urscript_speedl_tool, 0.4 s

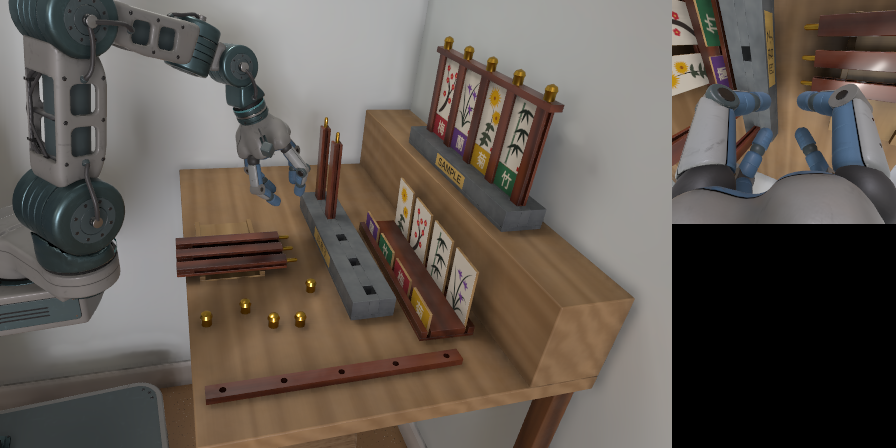R -63 468 930, 37 92 11, -82 27 50, 50, tips 0 -34 157, 35 0 157, 0 35 157, -35 0 157. Base. Camera 595, 5 50 86, 100 -9 0

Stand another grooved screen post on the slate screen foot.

speedl(in_tool([0.066, 0.037, 0.025, -0.51, 0.51, 0.01]), a=5)
rq_move(175)
set_thumb([0.000, 0.000, 0.000])
set_index([0.000, 0.000, 0.000])
set_middle([0.000, 0.000, 0.000])
set_ring([0.000, 0.000, 0.000])
set_base([0.000, 0.000, 0.000])
